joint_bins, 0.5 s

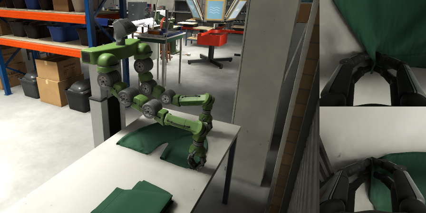R joints 1 60 3 25 145 109 -35, 689 -202 772, -3 0 -100, -100 1 3, 0, tips 19 -10 144, 18 6 142, -18 8 143, -18 -9 143. L joints 1 15 45 44 50 -134 48, 588 206 774, -2 0 -100, -100 1 2, 0, tips 18 10 144, 18 -6 143, -18 -9 143, -18 8 143. Torso joints 614. Base. Camera 1107 -1389 1702, -45 80 -41, 87 49 1

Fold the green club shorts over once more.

128 123 134 131 125 134 125 0 128 140 119 128 112 116 128 112 115 128 144 115 128 127 131 127 130 125 130 0 128 115 120 128 145 115 128 144 116 128 111 115 128 128 128 128
